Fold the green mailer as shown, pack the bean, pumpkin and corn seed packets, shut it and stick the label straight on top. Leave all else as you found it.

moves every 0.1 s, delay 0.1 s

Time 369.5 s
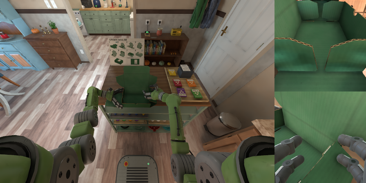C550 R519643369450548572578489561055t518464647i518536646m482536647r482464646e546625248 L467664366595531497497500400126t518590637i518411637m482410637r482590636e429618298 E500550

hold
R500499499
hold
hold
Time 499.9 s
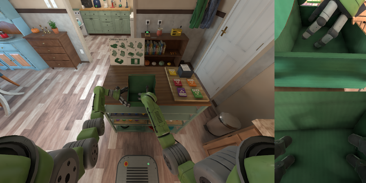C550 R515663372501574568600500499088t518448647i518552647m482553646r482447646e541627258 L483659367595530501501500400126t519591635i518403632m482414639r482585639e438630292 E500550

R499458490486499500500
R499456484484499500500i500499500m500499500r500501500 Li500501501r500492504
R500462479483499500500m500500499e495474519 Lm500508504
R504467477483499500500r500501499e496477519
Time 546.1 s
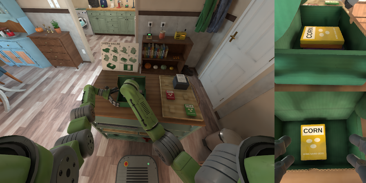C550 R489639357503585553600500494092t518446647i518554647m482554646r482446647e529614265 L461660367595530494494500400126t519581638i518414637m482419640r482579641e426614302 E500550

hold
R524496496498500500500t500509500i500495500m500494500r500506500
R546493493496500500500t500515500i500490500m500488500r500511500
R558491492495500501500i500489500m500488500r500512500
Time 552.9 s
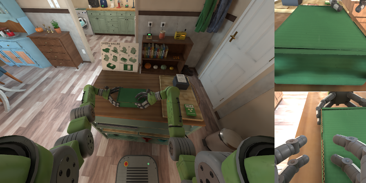C550 R497646345413550505506500600040t518472647i518528646m482525646r482472647e547625265 L461660367595530494494500400126t519581638i518414637m482419640r482579641e425614302 E500550

hold
R501499499t500503500i500498500m500497500r500503500 L501502499500500501500t500486505i500519509m500556508r500445507
R502494499t500505500i500496500r500505500 Lt500495502i500506504m500518507r500482507
R503488499m500498500r500504500 Lt500501500i500499500m500500501r500500501
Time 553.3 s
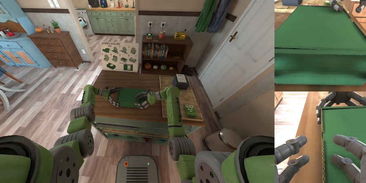C550 R497646345414550505506500600039t518473647i518528646m482525646r482473647e547625265 L461660367595530494494500400126t519581638i518414637m482419640r482580641e425614302 E500550

R504483500t500503499i500495499m500495499r500506498 Lt500501500i500499500m500499500r500501500
R504482500t500511496i500484495m500484495r500517494 Lt500501499i500499500m500500499r500500499
R503483500t500502500i500498500m500498500r500503500 L501501498t500501499i500499500m500500499r500499500
R505483501500501500500t500498502i500503502m500505502r500496502 L498500498t500503498i500497499m500496498r500503498
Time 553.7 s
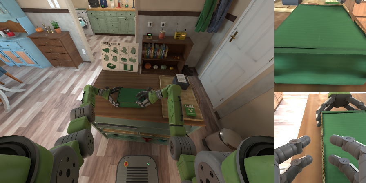C550 R499640345414550505506500600025t518479645i518520645m482518645r482481645e547623266 L461661367595531494494500400126t519584637i518410636m482415639r482584639e425614302 E500550

R513480512501509497500t500494502 L481494500t500504498m500495498r500503498
R523477524503518492500 L464486501499498500500t500502499m500496498
R527476531504523490500 L464475502495493500500t500503499m500497498r500505497e483493496
R528476532504524490500m500501500 L476469501491487500500t500504499m500497498r500506497
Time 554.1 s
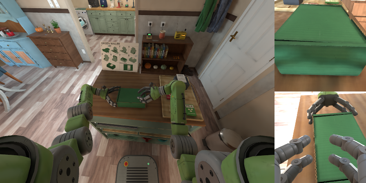C550 R504633350418554516518498598029t518477646i518523647m482522647r482478647e548621266 L453659367595531495495499400126t519588635i518407634m482411637r482587638e421610303 E500550

R528475532504524490500r500499500 L490464501488484500500t500505499m500496498
R529475533504524489500 L498463500487482500500i500500499m500497498r500504498
R529476533504525489500 L502462501486482499500
R529476534504525489500 L502463501487482498500t500501500i500499499m500499499
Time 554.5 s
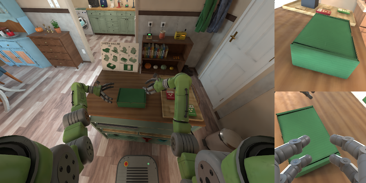C550 R516624365436564543548489587030t518477646i518523647m482523647r482477647e549618269 L447646368594532510516484403126t519593633i518407634m482407634r482593635e422613293 E500550

R528475534504525489500 L501463502487482498500
R527476535504525489500 L500464501487482499500
R526476534504524489500 L500463501487482499500
R527476534505524489500 L501463501487482499500
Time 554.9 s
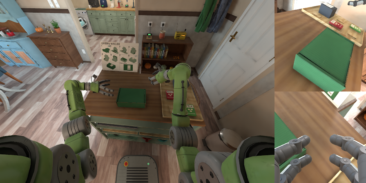C550 R528614379464569563572476566030t518477646i518523647m482523647r482477647e547613275 L447631370589535528540466415126t519594633i518406633m482406634r482594634e426613283 E500550

R527476534505525489500 L502463502487483499500
R527477534505525489500 L502463502487483499500
R527477535504525489500 L501463502487482499500
R527477535504525489500 L501464501487482499500
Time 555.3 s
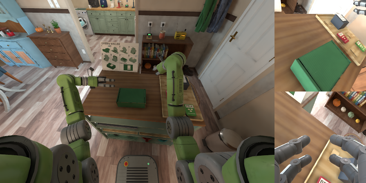C550 R540605394498568573584462538030t518477646i518523647m482523647r482477647e544607286 L447617372581541543559452435126t519594633i518406633m482406634r482594634e429610278 E500550

R526476535504524489500 L501464502487482499500e505491500
R527477535504524488500 L501463502487482500500
R527477536505525488500 L501463502487482500500
R525477533505523489500 L501465501488484500500
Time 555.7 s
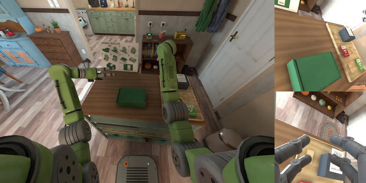C550 R552595409532563571585449507030t518477646i518523647m482523647r482477647e539596299 L446601373568550554572441463126t519594633i518406633m482406634r482594634e432604276 E500550

R515485520503514493500 L501478500492490500500
R506493507 L501491499497496500500
R501499499501501499500 L501499498
hold
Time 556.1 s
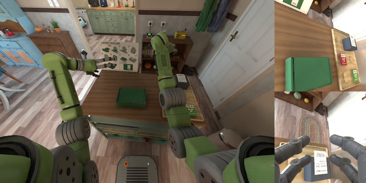C550 R559589418553557563579440487030t518477646i518523647m482523647r482477647e536587308 L446592374559556557576438482126t519594633i518406633m482406634r482594634e433598276 E500550

R500499498
E498500
E482500
E452500
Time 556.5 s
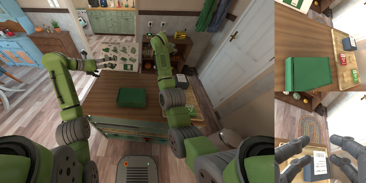C550 R559588418553556564579440487030t518477646i518523647m482523647r482477647e536587309 L446592374560556558576438482126t519594633i518406633m482406634r482594634e433598277 E500550

E416500
E387500
E372500
E375500
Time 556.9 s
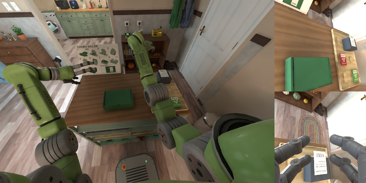C550 R507588428534556576580440508030t518477646i518523647m482523647r482477647e514587316 L410592355542556571578438503126t519594633i518406633m482406634r482594634e423598258 E485550

E395500
E430500
hold
hold
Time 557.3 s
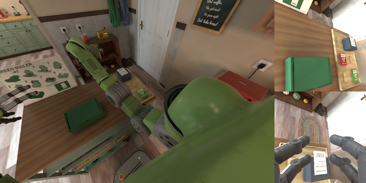C550 R417588412497556583568440543030t518477646i518523647m482523647r482477647e473587315 L362592303506556583569438537126t519594633i518406633m482406634r482594634e417598222 E458550

hold
hold
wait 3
R503500500 L502499500
R504499500 L502499501 B500500501
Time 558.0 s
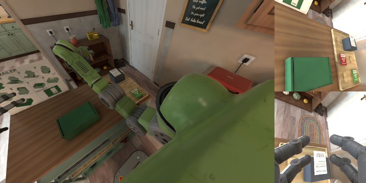C550 R407588407492556583565440547030t518477646i518523647m482523647r482477647e468587314 L359592296501556583567438541126t519594633i518406633m482406634r482594634e418598218 E455550

R505499501 L503499502500501500500 B500499503
R506499501500501500500 L503499503 B501499504
R509500502 L504499504500501500500 B501499506
R510500503500502500500 L505499505500501500500 B501499507
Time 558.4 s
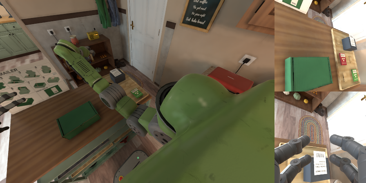C550 R409588408493556583565440546030t518477646i518523647m482523647r482477647e469587314 L359592297502556583567438540126t519594633i518406633m482406634r482594634e418598219 E455550

R511500503500502500500 L505500505500502500500 B501498508
R513498503500502500500 L506499506 B502498509
R515499503500502500500 L506499507500502500500 B502498510
R516500504500502500500 L507499508500502500500 B502498511
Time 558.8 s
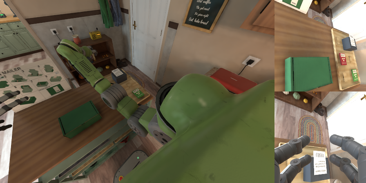C550 R413588409495556583566440545030t518477646i518523647m482523647r482477647e470588314 L361592299504556583568438539126t519594633i518406633m482406634r482594634e418598220 E455550

R517500504500503500500 L507499509500503500500 B501498512
R519499504500503500500 L508499510500503500500 B502497514
R520499504500503500500 L509499510500503500500 B502497515
R522499505500504500500 L510499511500503500500 B502497516
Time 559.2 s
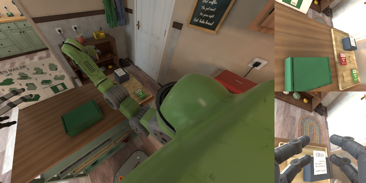C550 R419589411498556583568440542030t518477646i518523647m482523647r482477647e473590315 L363592303507556582569438537126t519594633i518406633m482406634r482594634e417597221 E455550

R523500506500504500500 L510499512500503500500 B502497517
R524499505500504500500 L511499512501504500500 B503496518
R525499504500504500500 L512499513501504500500 B503496519
R527499505500504500500 L512500514500504500500 B503496520
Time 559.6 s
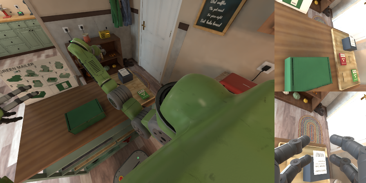C550 R428589413502556583570440539030t518477646i518523647m482523647r482477647e476592316 L367592308511556582571438533126t519594633i518406633m482406634r482594634e417597224 E455550

R528500505500504500500 L513500514500504500500 B503496521
R528499504500505500500 L513499513500504500500 B503496521
R529499503500505500500 L514499514500505501500 B503496522
R531499503500505500500 L514499514500505501500 B503496522
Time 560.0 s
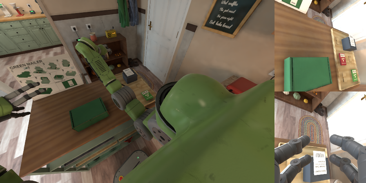C550 R439589415506556583572440535030t518477646i518523647m482523647r482477647e481594316 L372592314516556581572437529126t519594633i518406633m482406634r482594634e418596226 E455550

R532499503500505500500 L515500514500505500500 B504496523
R532499503500505500500 L515499514500505500500 B504495524
R532500502500505499500 L516499515501505500500 B504495525
R533500502500506499500 L517500515501505500500 B503495525
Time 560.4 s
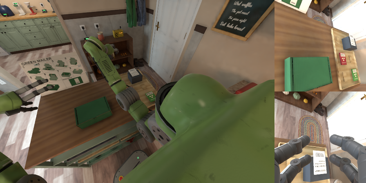C550 R452588417512556582575441530030t518477646i518523647m482523647r482477647e486597316 L378592320522557580575438524126t519594633i518406633m482406634r482594634e418595230 E455550

R535499501500506500500 L518499515500505500500 B504495526
R535499500500506500500 L518499514500505500500 B504495526
R535499499500505500500 L518499514500505500500 B504495526
R535499499500506500500 L518499514500505500500 B504495526
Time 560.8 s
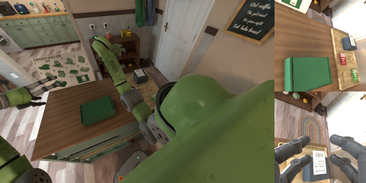C550 R465588417518556581576440524030t518477646i518523647m482523647r482477647e491599316 L385592327527556578576438518126t519594633i518406633m482406634r482594634e418595233 E455550

R535499498500506500500 L519499513500505500500 B504495527
R535500498500506500500 L520500513500505500500 B504495527
R535500497500506500500e507502500 L519499513501505500500e500501511 B504495526
R535499495500506499500 L519499513501506500500 B504495526
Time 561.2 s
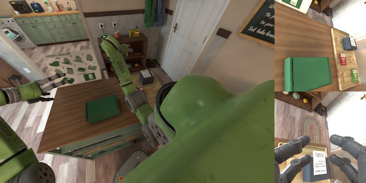C550 R480589417524556579578441518030t518477646i518523647m482523647r482477647e496601315 L392592333533557576577438513126t519594633i518406633m482406634r482594634e420594237 E455550

R535499495500505499500 L520499512500506500500 B504495527
R534499495500505500500 L520499511500505500500 B504495527
R534499494500506500500 L520499511500505500500 B504495526
R535499493500506500500 L520500511500505500500 B503495526
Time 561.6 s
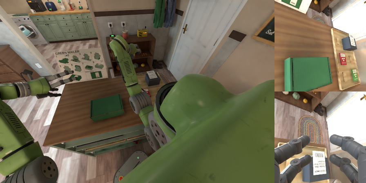C550 R494588415530556577579440513030t518477646i518523647m482523647r482477647e502603314 L400592338539557573578438507126t519594633i518406633m482406634r482594634e420593241 E455550

R533499493500506500500 L520499510500505500500 B503495525
R532499492500505500500 L520499509501505500500 B504495525
R532499492500505500500 L520499508501505500500 B504495525
R531499492500505500500 L519500508500505499500 B504495524
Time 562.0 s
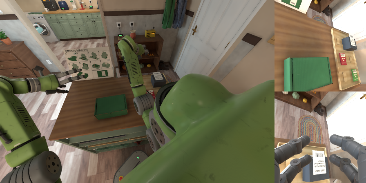C550 R508588413536556575580440506030t518477646i518523647m482523647r482477647e506605313 L408592343544557570579438501126t519594633i518406633m482406634r482594634e422592244 E455550

R530499491500505499500 L518499508500505499500 B503495524
R529499490500505499500 L518499507500505500500 B503496523
R528499490500505500500 L518499507500504500500 B503496522
R527498489500505500500 L518498505501504500500 B504496521
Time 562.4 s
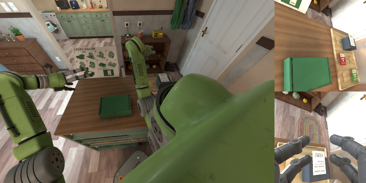C550 R520588410541556572580440501030t518477646i518523647m482523647r482477647e511606311 L416592347549556566578438495126t519594633i518406633m482406634r482594634e424591247 E455550

R525499490500505500500 L517499505501504500500 B503496521
R524499491500505500500 L516500505500504500500 B503496520
R523499490500504500500 L516500505500504500500 B503496519
R523498490500504500500 L516499504500504500500 B503496518
